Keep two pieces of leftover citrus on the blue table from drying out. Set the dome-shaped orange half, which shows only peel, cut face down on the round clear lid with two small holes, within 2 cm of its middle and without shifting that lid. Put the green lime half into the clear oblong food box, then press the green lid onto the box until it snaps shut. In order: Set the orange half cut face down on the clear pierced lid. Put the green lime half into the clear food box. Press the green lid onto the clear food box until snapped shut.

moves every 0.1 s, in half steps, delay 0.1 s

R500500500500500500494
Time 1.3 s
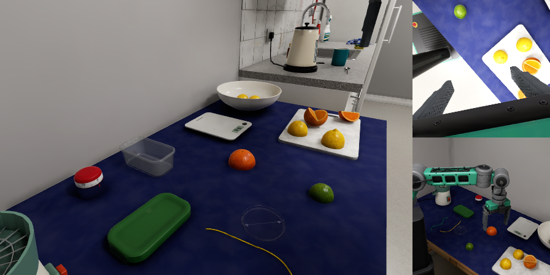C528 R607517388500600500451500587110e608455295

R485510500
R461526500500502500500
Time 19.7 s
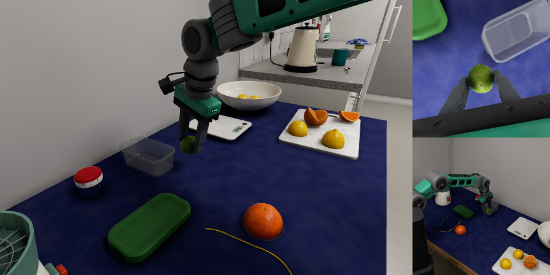C528 R486574381481597518430474567048e563481306

R397478531512482513500
R411488530509486510500
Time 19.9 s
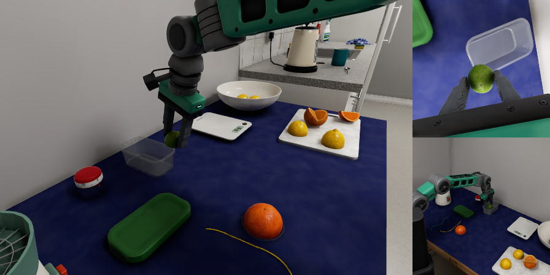C528 R475571384476595520427469561048e558488308

R431502522506490507500
R458510513
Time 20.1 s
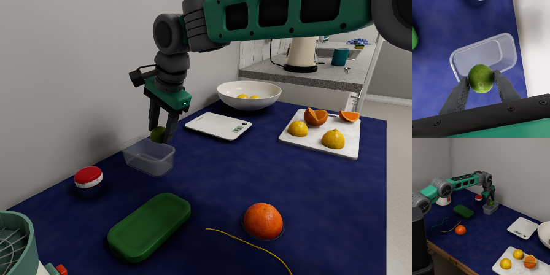C528 R466570387472593522425464556048e554497311

hold
R497500503
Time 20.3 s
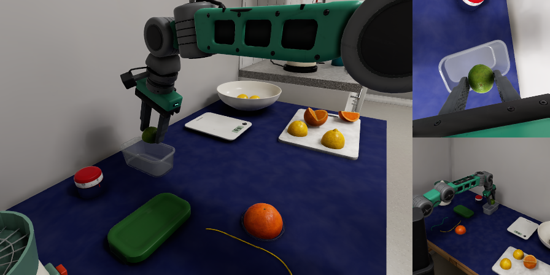C528 R461571388470593522425463554048e551505312

hold
hold
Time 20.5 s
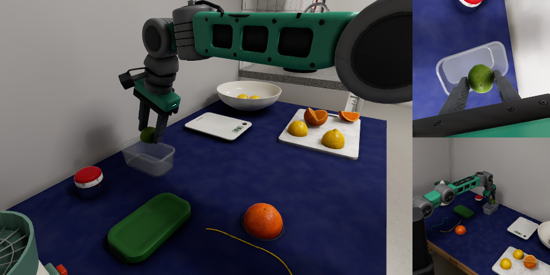C528 R460571389470593522425462554048e551507312

R492526494500496500500
R484554486500492500500
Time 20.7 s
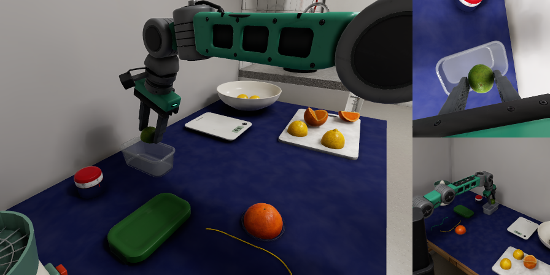C528 R460571389470593522425462554048e551507312

R484580488498492501500
R491580496501494502500
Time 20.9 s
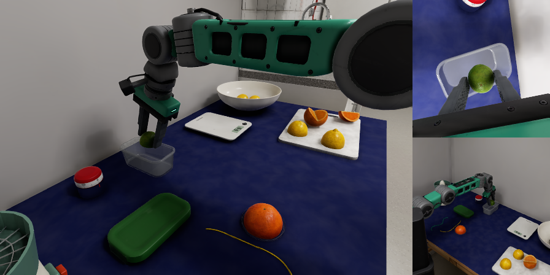C528 R459576387470593521423463552048e550509312

R500570500500496500500
R500546500500498500510
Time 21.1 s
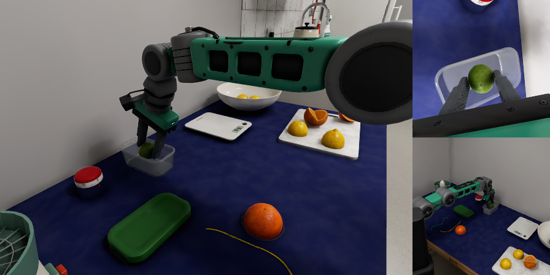C528 R458584387469593520422463551048e550513313

R498522501
R500508500
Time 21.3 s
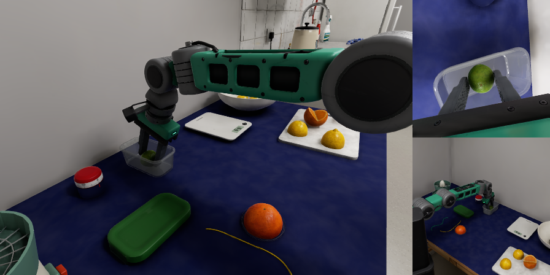C528 R458590387469593520422463550048e550516313

hold
hold
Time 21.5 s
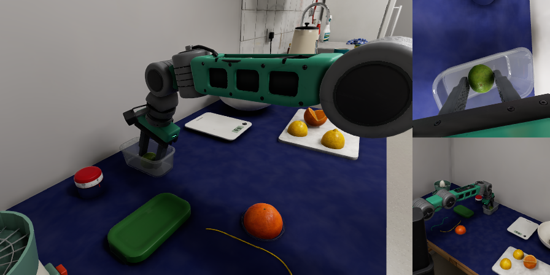C528 R458591387469593520422463550048e550517313

hold
hold
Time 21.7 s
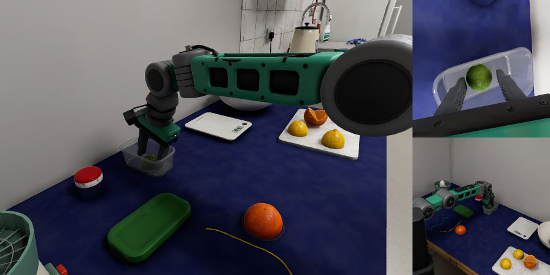C528 R458591387469593520422463550058e550516313

hold
R500466500
R500432500
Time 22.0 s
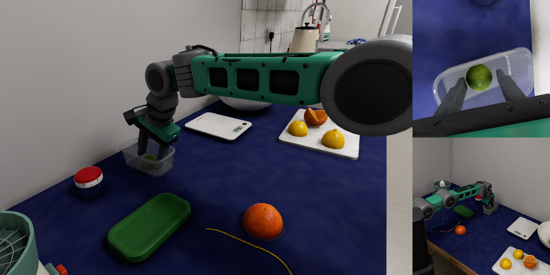C528 R458591387469593520422463550058e550516313

R503400495501500502500
R509400479496500501540
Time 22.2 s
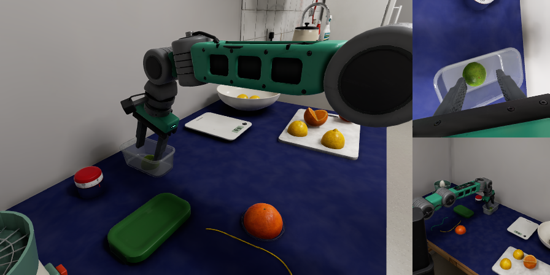C528 R458582387468593520422462550058e550513313

R521420445485500498540
R534456410469500494540
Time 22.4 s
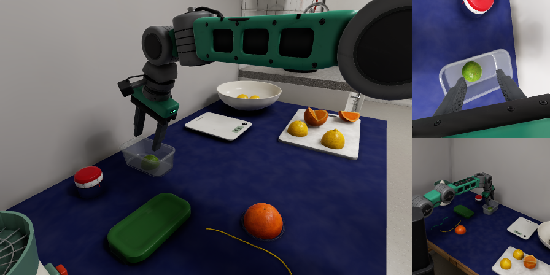C528 R459572384468593519422463551059e551506312

R543486389461500494540
R547496380457500495538
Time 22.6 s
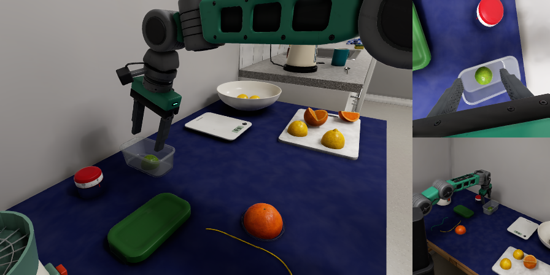C528 R462568374470595508422470554076e554498311

R548504376457498495500
R546510378458494497500
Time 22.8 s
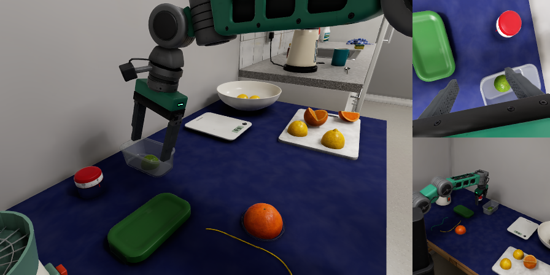C528 R467568362471596495421479558094e557492310

R544526383456492497500
R539542399460494496500
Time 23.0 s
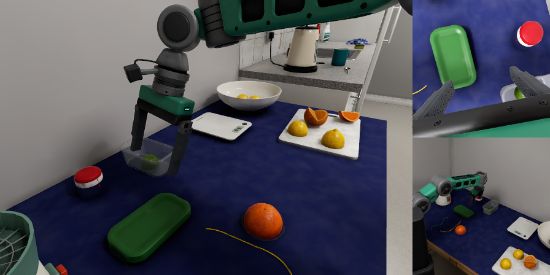C528 R471569351472594482420488559110e559489310

R529560430468494498500
R515560463479496499500
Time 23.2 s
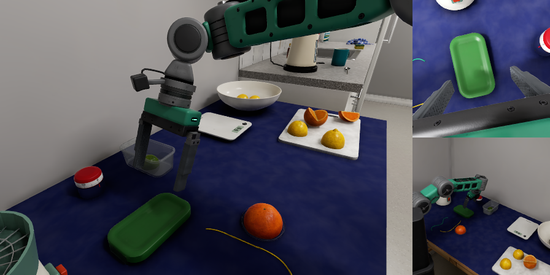C528 R475574342474592470419496558110e560490312

R507542486
R501518496
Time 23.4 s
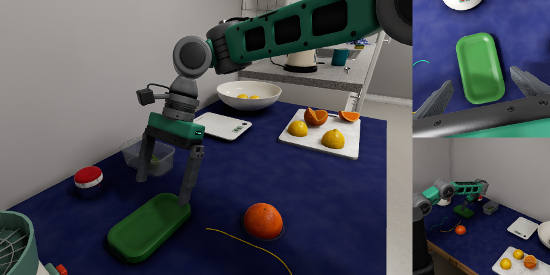C528 R476579339474590464418500558110e560494314

R501502498
hold
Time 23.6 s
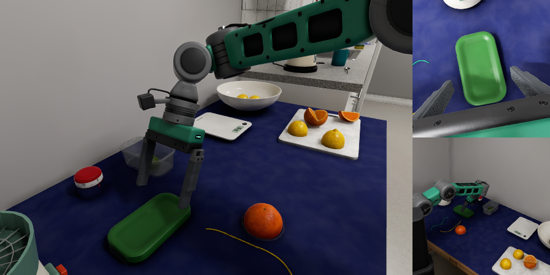C528 R476580338474590464418500557110e559496315

hold
hold
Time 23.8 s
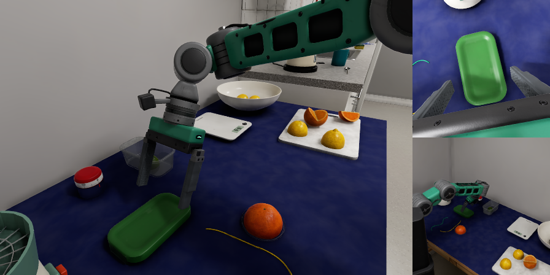C528 R476580339474589463418500557110e560496315

R493518487497500503500
R483536475495500503500
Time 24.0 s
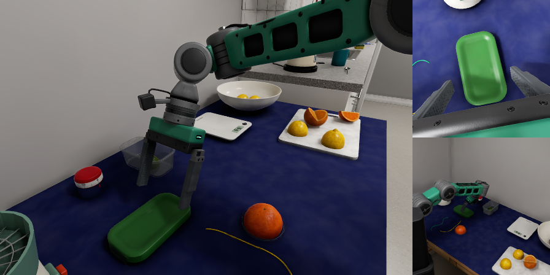C528 R476581339474589463418500557110e560496315

R479550468495500503500
R480548472497500503500
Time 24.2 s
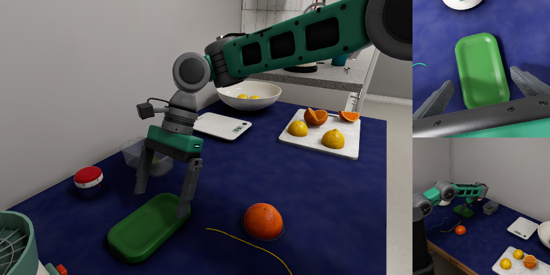C528 R474585335473588461418500557110e559497315

R484544477
R488534485
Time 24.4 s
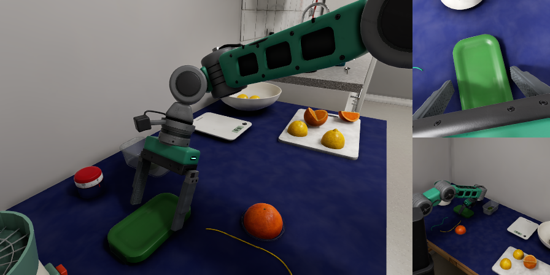C528 R472590333472587460418500557110e557499314

R494516491
hold
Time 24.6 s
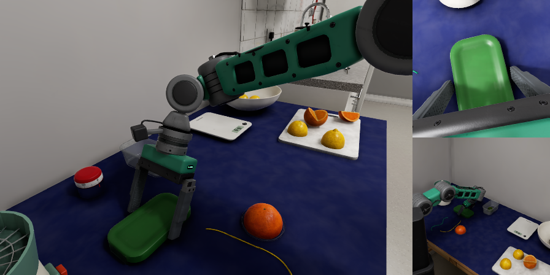C528 R471593331472587460418500557110e556500314

hold
hold
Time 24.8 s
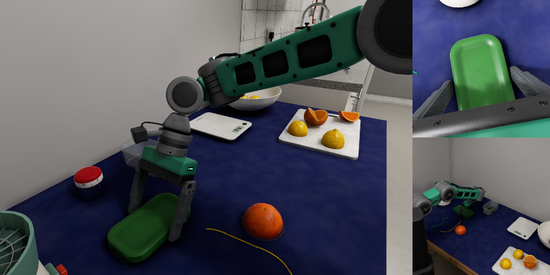C528 R471593331472587460418500557110e556500314

R500500500500500500481
hold
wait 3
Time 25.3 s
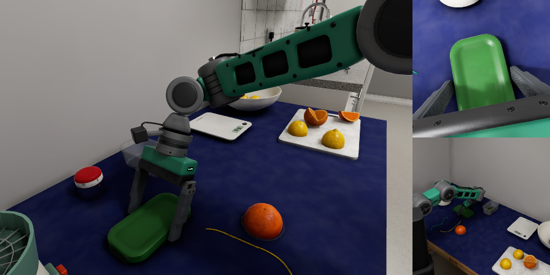C528 R471593331472587460418500557110e556500314

hold
hold
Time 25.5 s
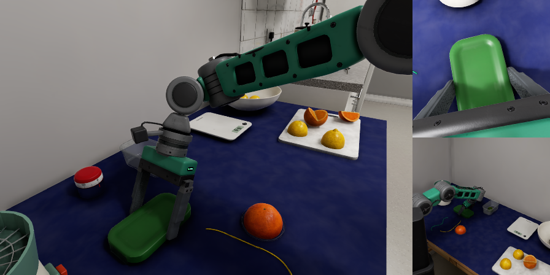C528 R471593331472587460418500557097e556500314

hold
R499484504500502500500
R497454511498508501490
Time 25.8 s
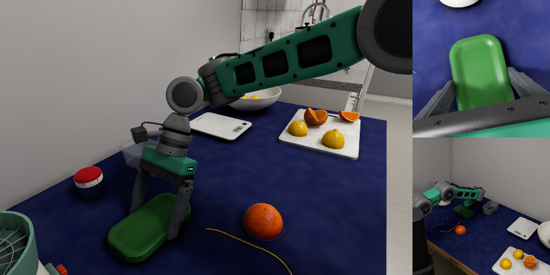C528 R471593331472587460418500557097e556500314

R494438522499518502500
R491446529497528503500
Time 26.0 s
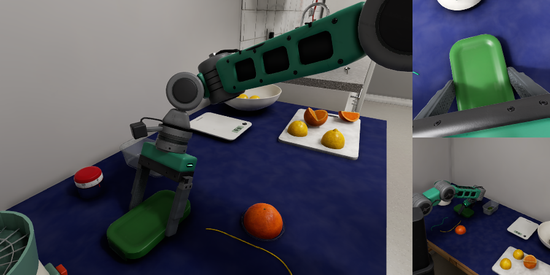C528 R470590332471587461419500559097e557499314

R490462534495536503500
R489472538495540505500
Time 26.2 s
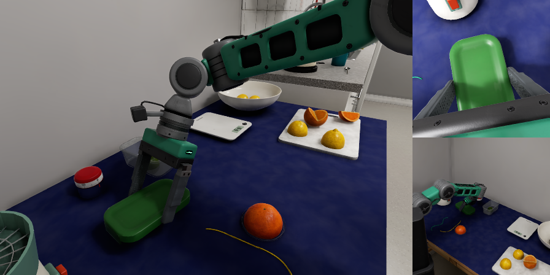C528 R470584335467587463425500567097e559495313

R488474542497540505500
R489476544497540505500
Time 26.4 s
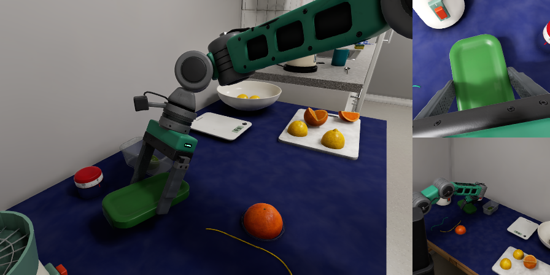C528 R468581339460585466435500576097e561491313

R488478547497540505500
R489480546499540504500
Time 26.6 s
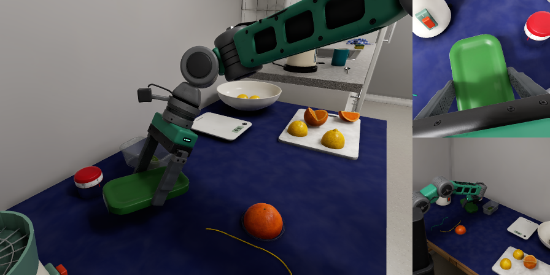C528 R467578343455584471447500585097e563488313

R489482546499540504500
R488482547500540506500
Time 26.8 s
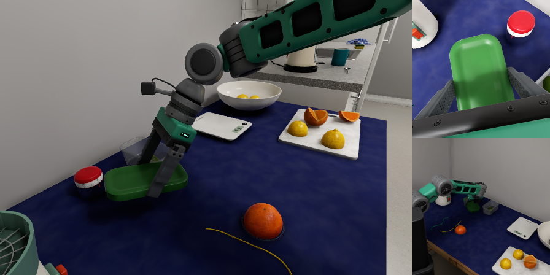C528 R466576348449583477459500591097e564486312

R488482549500540506500
R490484548500540506500
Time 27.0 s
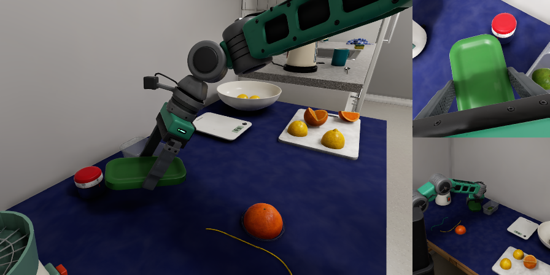C528 R465575353445582484473500596097e565483311

R490486548500540506500
R490486550502540506500
